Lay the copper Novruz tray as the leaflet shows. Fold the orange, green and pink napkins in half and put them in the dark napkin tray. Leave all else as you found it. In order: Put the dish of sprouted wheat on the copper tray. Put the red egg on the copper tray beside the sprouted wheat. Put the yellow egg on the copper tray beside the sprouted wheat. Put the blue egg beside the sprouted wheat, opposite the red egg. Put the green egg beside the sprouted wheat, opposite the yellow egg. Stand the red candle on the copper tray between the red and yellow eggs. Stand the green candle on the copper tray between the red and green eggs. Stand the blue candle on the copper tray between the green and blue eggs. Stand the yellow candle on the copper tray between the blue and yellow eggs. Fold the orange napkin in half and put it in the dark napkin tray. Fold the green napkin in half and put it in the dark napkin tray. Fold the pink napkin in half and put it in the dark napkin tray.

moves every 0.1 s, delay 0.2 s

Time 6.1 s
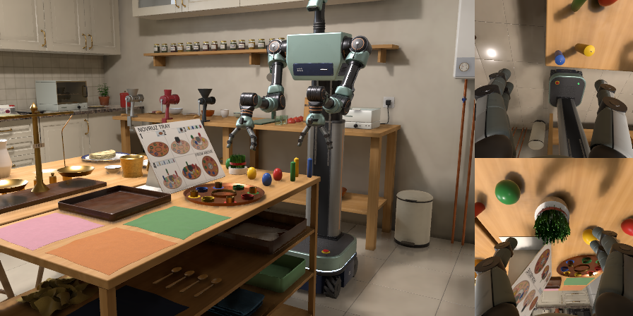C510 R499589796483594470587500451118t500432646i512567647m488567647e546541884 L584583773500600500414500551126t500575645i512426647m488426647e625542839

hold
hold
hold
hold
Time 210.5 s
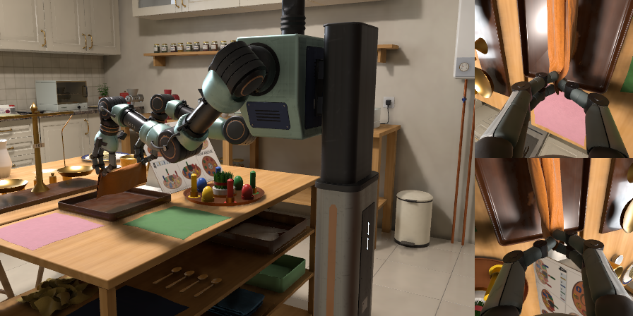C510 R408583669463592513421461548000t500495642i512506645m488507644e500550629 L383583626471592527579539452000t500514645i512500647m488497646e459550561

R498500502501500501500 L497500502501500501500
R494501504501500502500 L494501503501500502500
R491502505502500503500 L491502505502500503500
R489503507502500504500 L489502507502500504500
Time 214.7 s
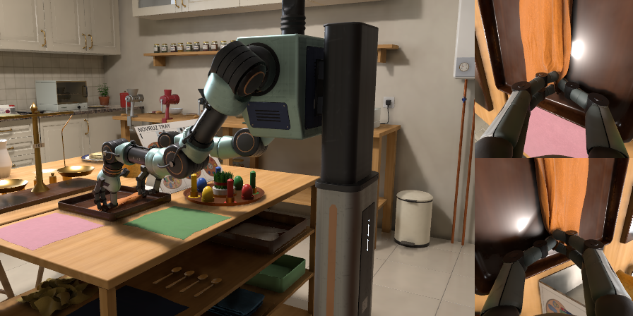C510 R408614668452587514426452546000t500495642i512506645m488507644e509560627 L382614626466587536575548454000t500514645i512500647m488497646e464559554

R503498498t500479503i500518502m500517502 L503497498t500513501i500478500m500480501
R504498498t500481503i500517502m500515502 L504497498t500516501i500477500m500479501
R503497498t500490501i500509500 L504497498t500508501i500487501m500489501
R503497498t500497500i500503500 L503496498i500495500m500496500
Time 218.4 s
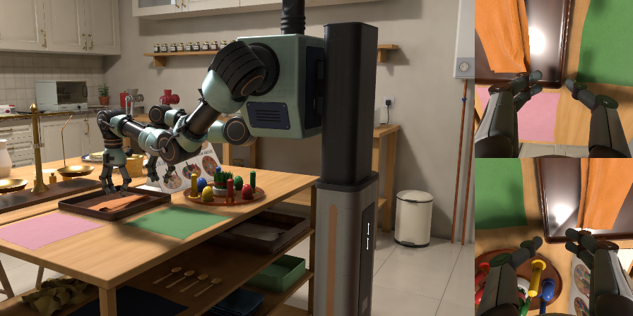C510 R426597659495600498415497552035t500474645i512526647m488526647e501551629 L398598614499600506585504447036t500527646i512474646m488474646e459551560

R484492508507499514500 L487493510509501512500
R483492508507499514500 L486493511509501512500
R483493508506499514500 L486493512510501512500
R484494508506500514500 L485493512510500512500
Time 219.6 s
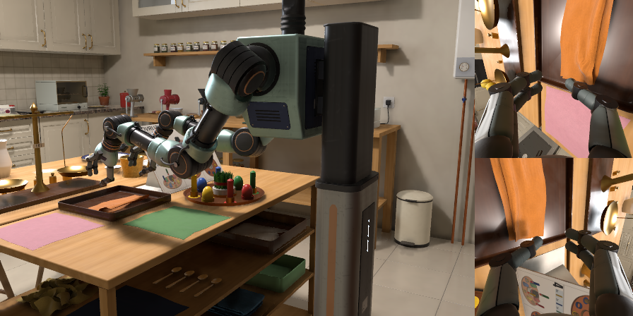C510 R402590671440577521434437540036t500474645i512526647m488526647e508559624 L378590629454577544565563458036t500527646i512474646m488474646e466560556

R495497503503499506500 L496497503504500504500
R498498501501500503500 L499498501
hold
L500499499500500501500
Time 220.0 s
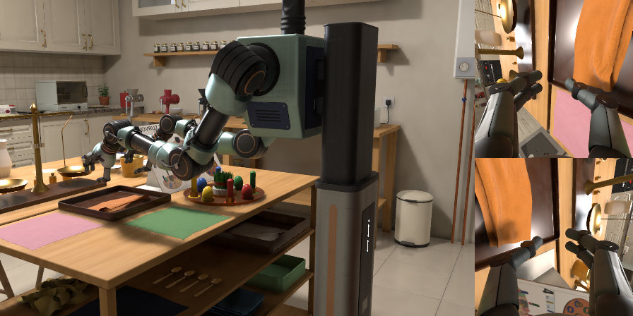C510 R398588673432569524441428537036t500474645i512526647m488526647e509560624 L374588632448569550560571463036t500527646i512474646m488474646e467561555

L501499499
hold
hold
R501504499e499503502 L501504499e497503500
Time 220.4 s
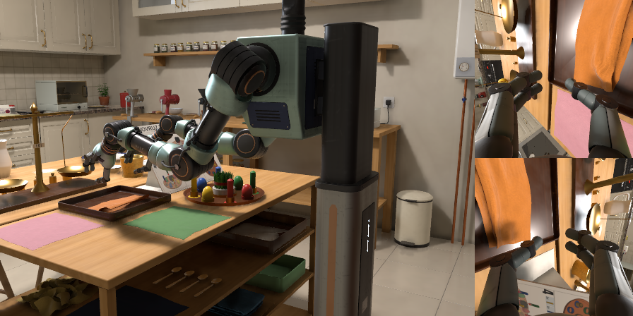C510 R398588673432569524441428537036t500474645i512526647m488526647e509561624 L374588632447569550559572463036t500527646i512474646m488474646e467561555

R501512499e499512502 L501512499e497511500
R501520500e499518502 L500520499e498518500
R501524500e499521502 L500524500e498520500
R501524500e499520502 L501524500e498520500
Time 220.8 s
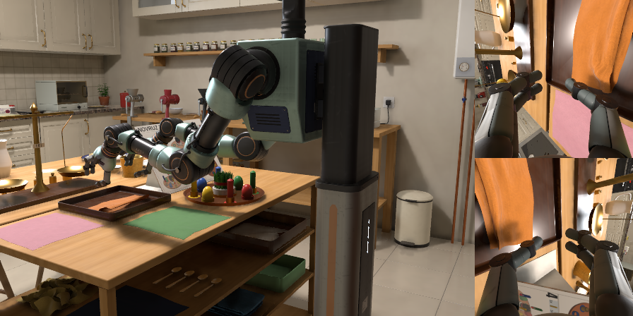C510 R398592672432569524441428537036t500474645i512526647m488526647e509563624 L374592632447569550559572463036t500527646i512474646m488474646e467563555

R501520499e499519501 L501520499e498519500
R501517499e498519501 L501517499e498519500
R501510499e497517501 L501510499e497517502
hold
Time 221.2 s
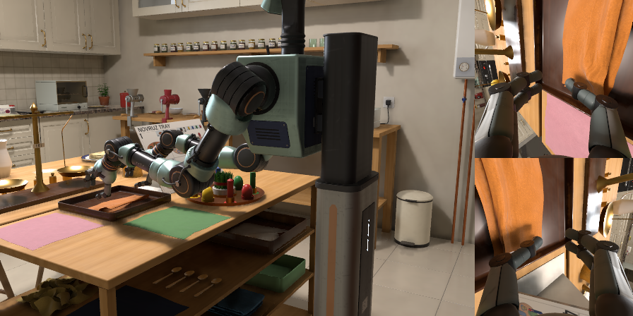C510 R398603673432569524441428537036t500474645i512526647m488526647e510572624 L374602632447569550559572463036t500527646i512474646m488474646e467573554

L501499500
hold
hold
hold
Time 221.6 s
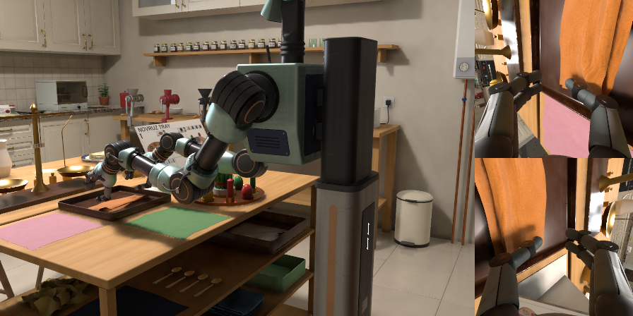C510 R398604673432569524441428537036t500474645i512526647m488526647e509577624 L374604632447569550559572463036t500527646i512474646m488474646e467577555

R501501500 L501501499
R501503500 L501502499
R501504500 L501504499
R501505499 L501505499
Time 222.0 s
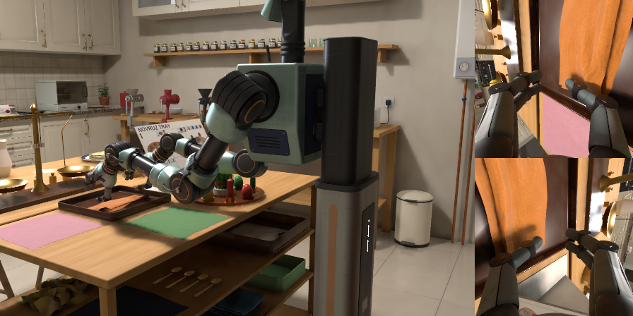C510 R398605673432569524441428537036t500474645i512526647m488526647e509577624 L374605632447569550559572463036t500527646i512474646m488474646e467577555

R501506499 L501506499
R501506499 L501506499
R501506500 L501506499
R500506500 L501506499500500499500
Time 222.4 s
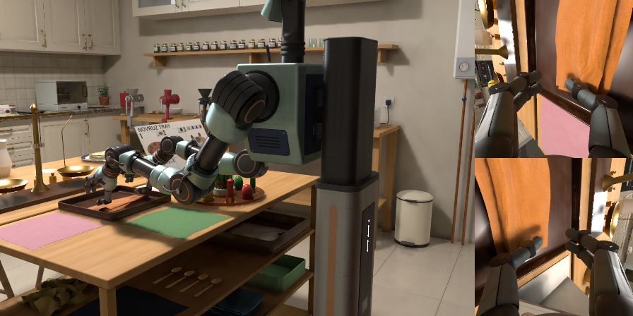C510 R398608673432569524441428537036t500474645i512526647m488526647e510577624 L374607632447569550559572463036t500527646i512474646m488474646e468578554

R500504499501500500500 L500504500
R501502499 L500502500
R501501499
hold
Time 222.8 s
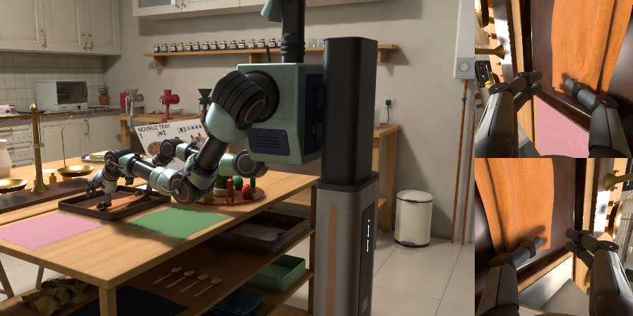C510 R398610673432569525441428536036t500474645i512526647m488526647e510577624 L374610632448569550560571463036t500527646i512474646m488474646e467578554

L501499499
hold
R501499499
hold
R501500499 L501499500
L501500500
R501500499
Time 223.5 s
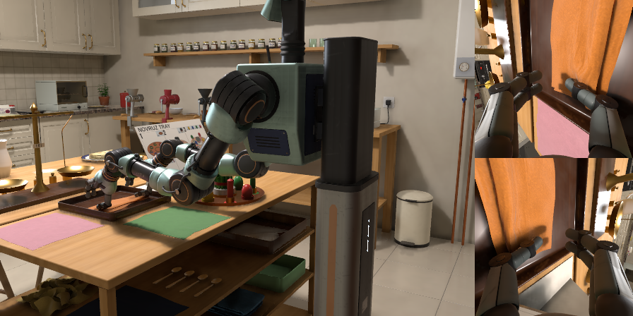C510 R398611673432569525441428536036t500474645i512526647m488526647e510577624 L374610632448569550560571463036t500527646i512474646m488474646e467578554

R501500499 L501500499
hold
R501500500 L501500499
L501500500
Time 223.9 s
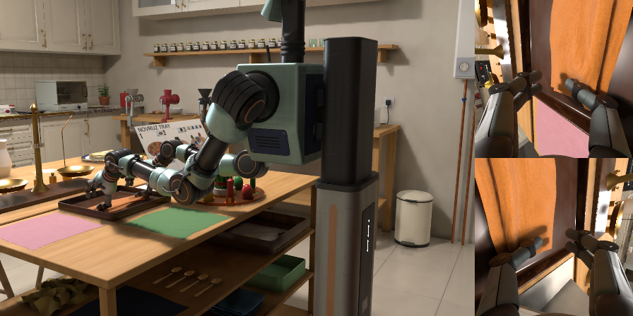C510 R398611672432569525441428536036t500474645i512526647m488526647e510577624 L374611632448569550560571463036t500527646i512474646m488474646e467578554

R499500501 L499500501
R497500502 L497500502
R495500502t500499500 L496500503
R495500502 L496500503
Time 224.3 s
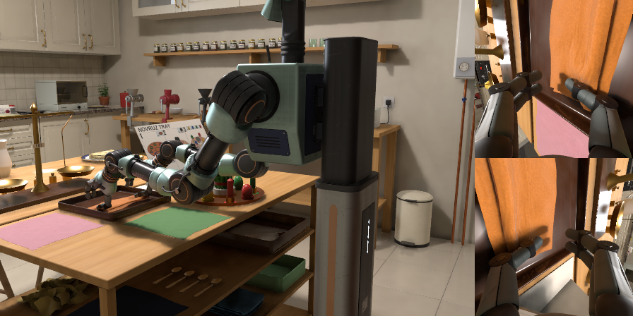C510 R398611673432569525441428536035t500474645i512526647m488526647e510577624 L374611632448569550560571463036t500527646i512474646m488474646e467578554

R496499503 L496499503
R496499503t500499501 L496499502
R496499502 L496500502
R496500502 L496500503t500501500
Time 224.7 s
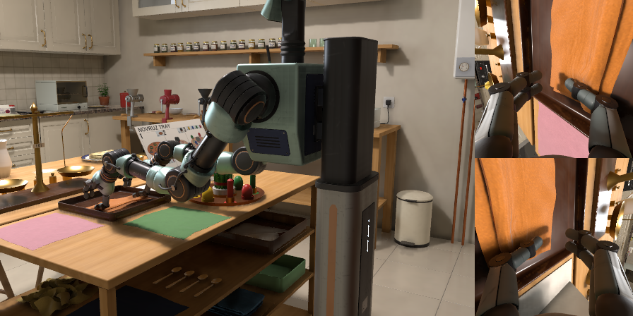C510 R395612674432569525441428536036t500473645i512526647m488526647e508575626 L371612634448569550560571463035t500526646i512474646m488474646e465576555

R496500503 L496500503
R496500503 L496500502
hold
Rt500498500 Lt500502500
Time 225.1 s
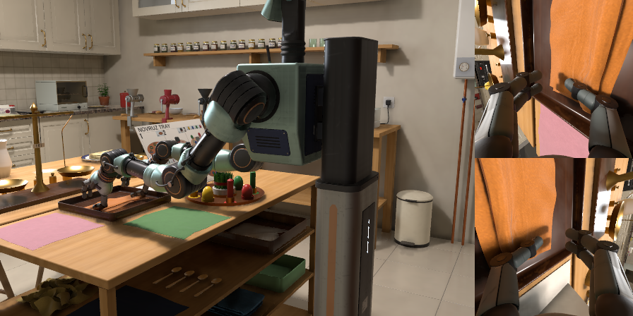C510 R393612675432569525441428536035t500474646i512526647m488526647e506573628 L369612635448569550560571463035t500526645i512474646m488474646e462574555

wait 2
R501498500 L501499500t500502500
Rt500497500 L501498500
R500497500 L500497500t500503501
R499497501 L499497501
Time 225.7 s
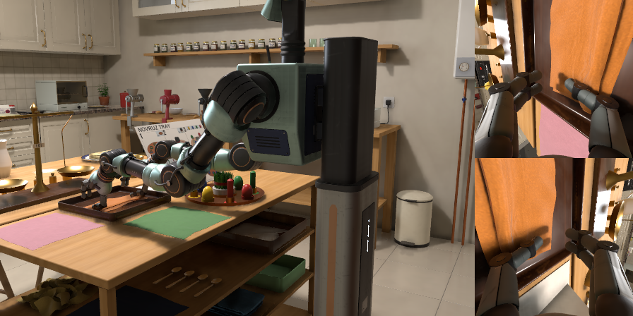C510 R393612676432569525441428536036t500473645i512526647m488526647e506572629 L369612635448569550560571463035t500526645i512474646m488474646e461573555

R498497501 L498497501
R498498501 L497498501
R497498502t500501500 L497499502
R497499502 L497499502t500499500
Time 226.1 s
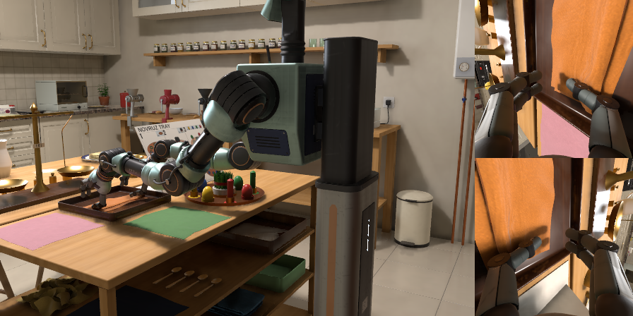C510 R392611676432569525441428536038t500471645i512526647m488526647e505571629 L368611636448569550560571463037t500528646i512474646m488474646e461572556

R497498502 L497499501
R498498501t500501500 L498499501
R498498501 L498498501
R498499501 L497498502
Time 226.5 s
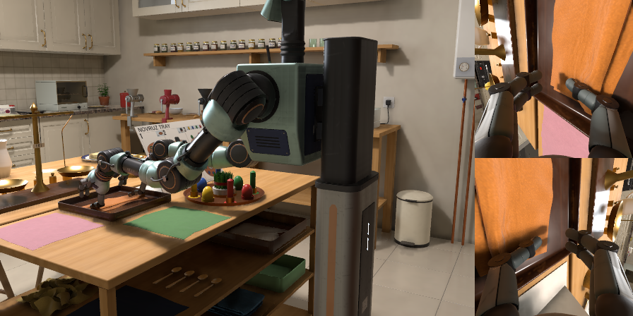C510 R390611677432569525441428536037t500472645i512526647m488526647e504569630 L366611637448569550560571463036t500528646i512474646m488474646e459570556

R498499502 L497498502
R498498502 L498499501
R498499501 L498498501
R498498501 L498498501
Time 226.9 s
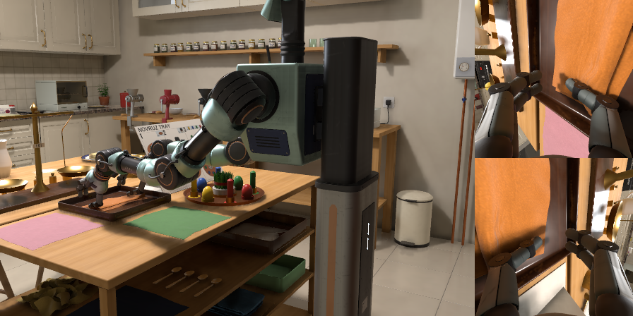C510 R389611678432569525441428536036t500473645i512526647m488526647e502567632 L365611638448569550560571463036t500527646i512474646m488474646e457568557

R498498501 L498498501
L499499500
hold
hold
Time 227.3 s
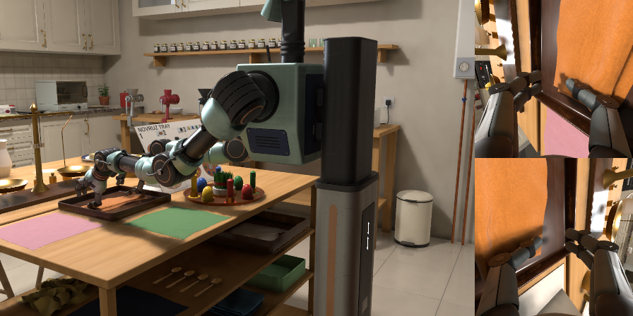C510 R388611679432569525441428536036t500473645i512526647m488526647e501565633 L364611638448569550560571463036t500527646i512474646m488474646e455566558

R501499499
hold
L501499500
hold
hold
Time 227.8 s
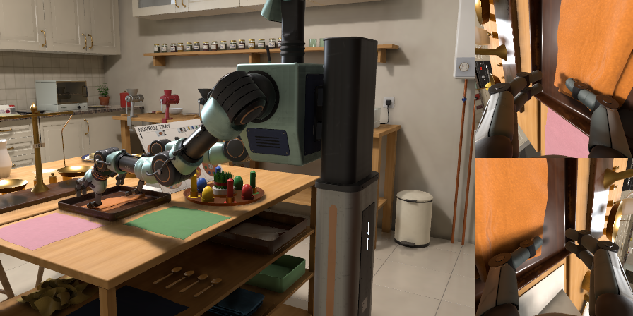C510 R387611679432569525441428536036t500473645i512526647m488526647e501565633 L363611638448569550560571463036t500527646i512474646m488474646e455566558

hold
R502494499 L502494499
R503489499 L503489498
R507483496499500498500 L507483495499500499500
R513481493497501495500i500499500 L511481492497499496500t500499500
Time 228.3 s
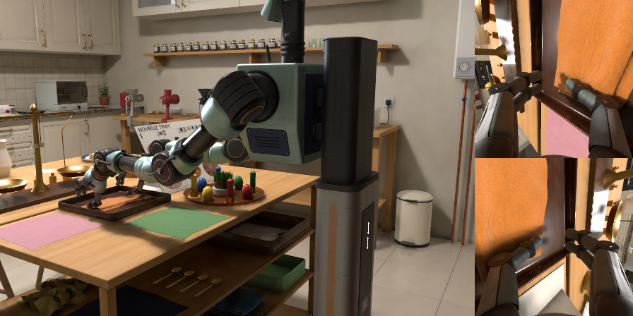C510 R387611679432569525441428536036t500473645i512526647m488526647e501565633 L363611639448569550560571463036t500527646i512474646m488474646e455566558

R519481490496501491500t500504499i500497499m500497499 L517481489494499493500t500495499i500503500m500503500
R523484488495501488500t500501500i500499500m500498500 L521484486492499490500t500498500i500502500m500502500
R525487486494502486500t500502500i500498500m500498500 L523487485491498489500t500497499i500502500m500502500
R525490486493502486500t500499500i500501500m500501500 L523490484490498488500t500501500i500500501m500500501
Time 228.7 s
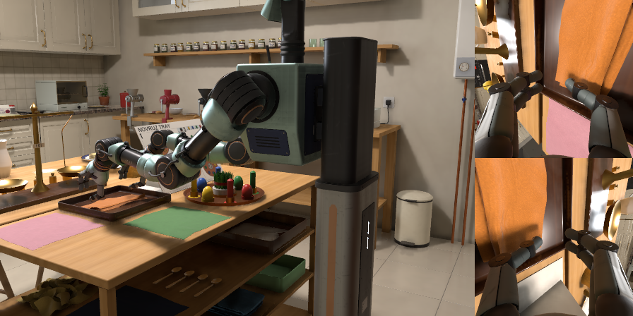C510 R392604676437574523436434539035t500474645i512525646m488525646e502567631 L368604636452574546564566461034t500526646i512475646m488474646e458568558

R524494486493501486500i500500501m500501500 L522494484490499488500i500499500
R523498487494501485500i500500501m500500501 L522498486490500489500i500501500
R523500486494501485500t500503500i500497500m500497500 L522500486490500489500i500501500m500501500
R522501486494500486500t500501500i500499499m500499500 L522501486491499489500
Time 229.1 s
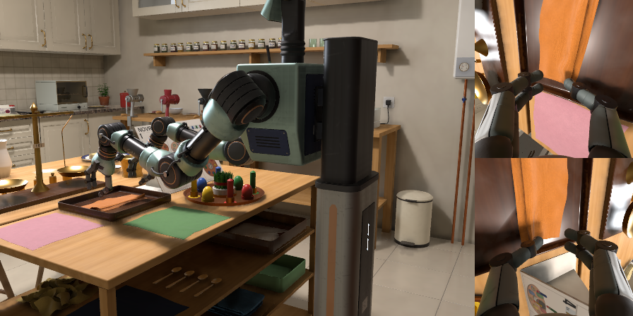C510 R403600671453587516426452546033t500474645i512524647m488525646e501567629 L378600629464587534574549454032t500525645i512476647m488476647e459567560

R522501487493500486500t500500501 L522502486491499488500
R522502487493501486500i500500499m500499500 L522503486490500488500i500501500m500501499
R523503487494501486500t500500501i500500501m500499500 L522502486490500488500t500499500
R522502487494500486500t500501500i500500501m500499500 L521502486491499489500
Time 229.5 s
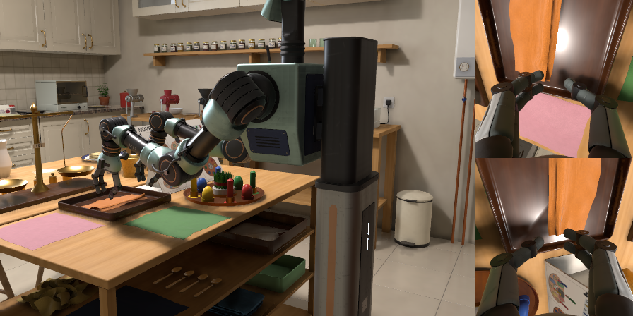C510 R413601665473596508418473550031t500475645i512523646m488523647e499565629 L387601623479595522581529450032t500525645i512477647m488476647e459566561

R521501487494500487500m500501500 L520501487491499490500
R517501489495500489500m500501500 L517502489492500491500
R512501492497500493500 L512501492495500494500
R508500495498500496500 L508500494497500496500
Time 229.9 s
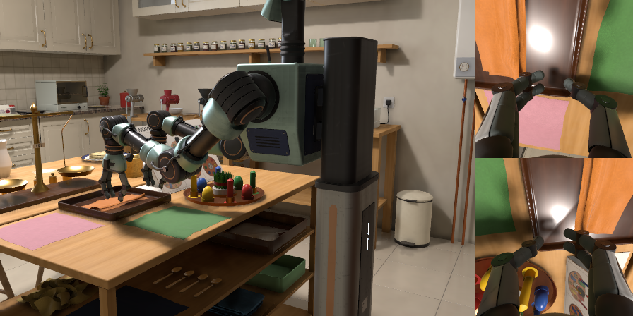C510 R423602659493600499415495552031t500475646i512523647m488523647e498563629 L396603617495600508585508448030t500524645i512477647m488477646e458564562

R505500497499500498500
hold
hold
hold
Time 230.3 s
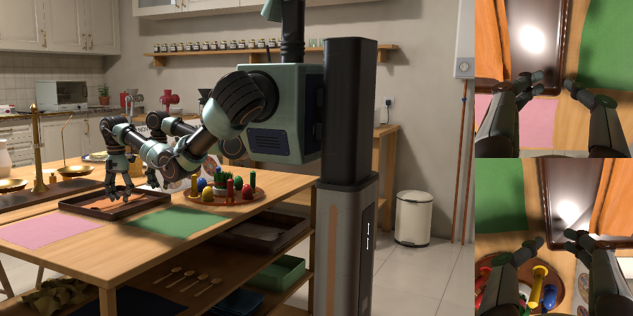C510 R426603657501600496415503552031t500476646i512523647m488523647e498562629 L400603614502600503585500447030t500524645i512477647m488477646e458564563

L501499499 B496501500
B486502499
B472504498
B458507498
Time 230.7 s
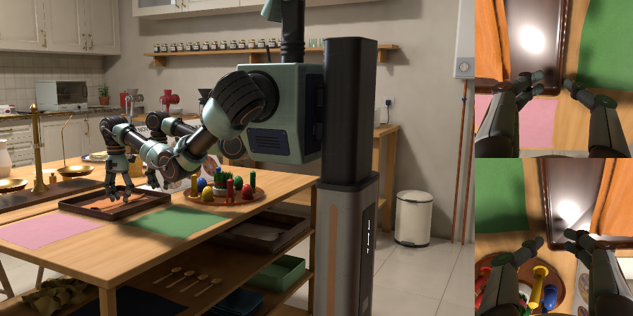C510 R427604656501600496415503552031t500476646i512523647m488524647e498562629 L401604614502600502585499447030t500524645i512477647m488477646e458564562

B448509497
B442509497
B441509497
B445509497
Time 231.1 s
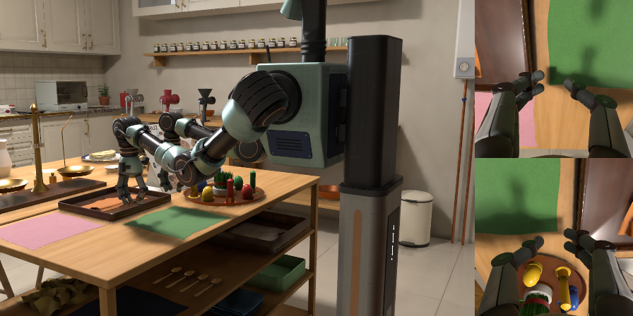C510 R443603644501600496415503553031t500476646i512523647m488524647e511563618 L416603602502600503585500447030t500524645i512477647m488477646e471564552

B453508497
B463506498
B476504498
hold
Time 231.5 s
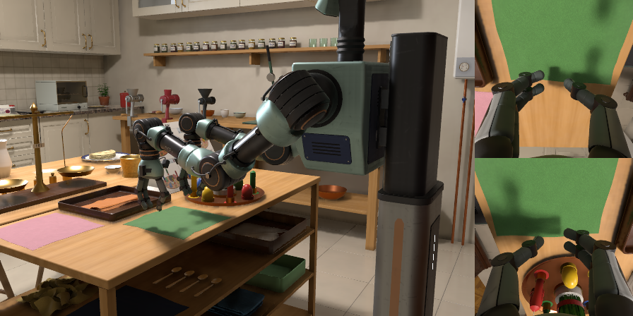C510 R461603630500600496416503554031t500476646i512523647m488524647e530562603 L434603588502600503584500446030t500524645i512477647m488477646e489564537

hold
B500500500
R501501500 L501501500
R503501497 L503501497
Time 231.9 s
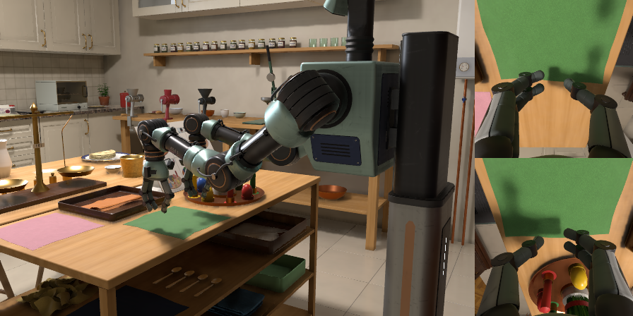C510 R463604628501600496416503554031t500476646i512523647m488524647e534562599 L436604586502600502584499446030t500524645i512477647m488477646e493563533

R502507497 L502507498
R499515500 L498514500499500500500
R497518502500501499500 L497517502
R498517501 L497516501
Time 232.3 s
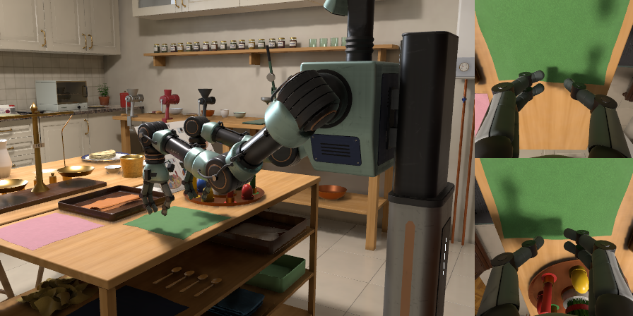C510 R464606628501600496416503554031t500476646i512523647m488524647e535563599 L437606586502600502584499446030t500524645i512477647m488477646e494564533

R500515499 L499515500500500500500
R501514499 L501514499
R501511499 L501510499
R501506500 L501506499
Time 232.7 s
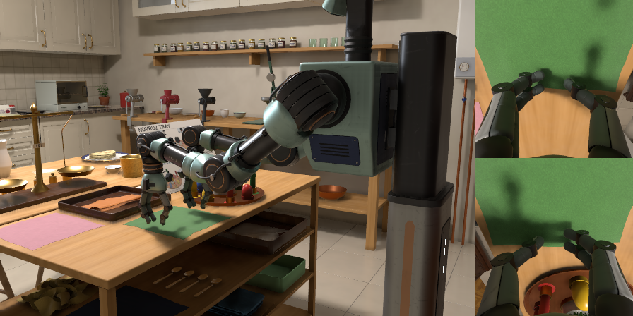C510 R463614628502600496416504555031t500476646i512523647m488524647e535562599 L435614586503600501584498446030t500524645i512477647m488477646e493564532

R501502500 L501502500
hold
L501499499
hold
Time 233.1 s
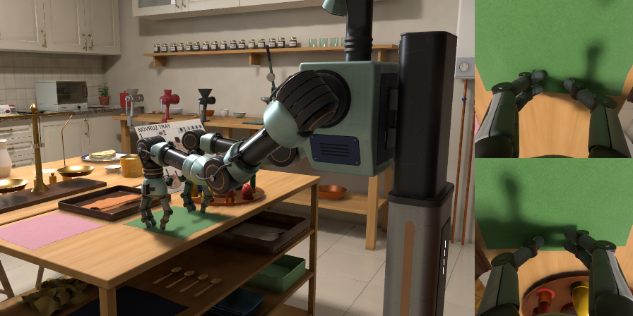C510 R462617628501600496416503555031t500476646i512523647m488524647e535563600 L435617586502600501584499446030t500524645i512477647m488477646e493564532

hold
R501501499 L501500499
R501502499 L501501499
R502503499
R502504499 L501501499
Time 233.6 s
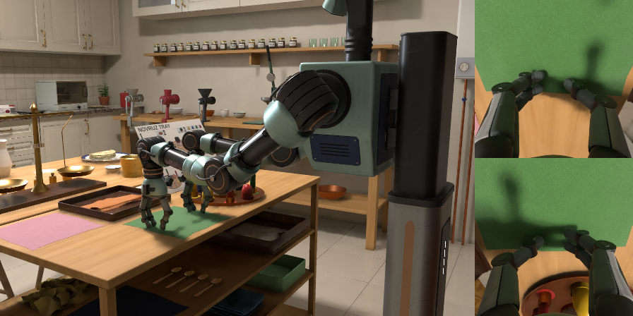C510 R462617628501600496416503555031t500476646i512523647m488523646e535563600 L435617586502600501584499446030t500524645i512477647m488477646e493564532

Ri500501500
L501502500i500499500m500499501
Ri500501500
Rm500501501 L502502499
hold
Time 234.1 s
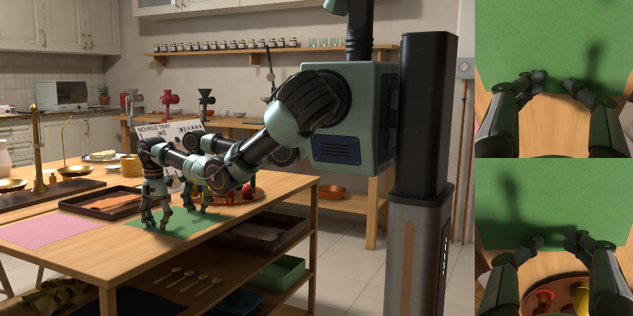C510 R462617628501600497416502555030t500476646i512523647m488523646e535563600 L435617586502600502584499446030t500524645i512478647m488478646e493564532

hold
R502501499m500501502 L501500499
R503500498i500502500 L502499499
R504500497i500501500 L503499498500500500500
R506500496500500500500 L505499497501500501500
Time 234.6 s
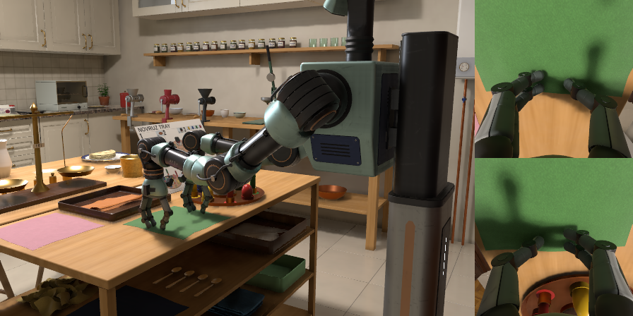C510 R462617628501600497416502555030t500476646i512523646m488523646e535563600 L435617586502600502584499446030t500524645i512477647m488477646e493564532

R506501497i500499500 L505499498m500499501
R504501498 L503499499
hold
Rm500499500
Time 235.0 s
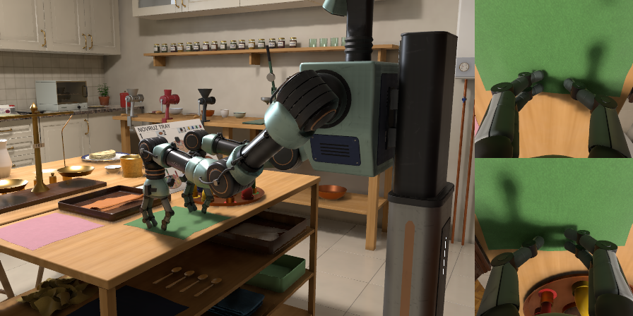C510 R464617628500600497416502555031t500476646i512524647m488524647e537565598 L436617586501600502584500446031t500524645i512477647m488476647e495567531

hold
R502502499m500499499 L501500499m500501500
R502503499 L501501499
L501502499
R502503499 Lm500501499
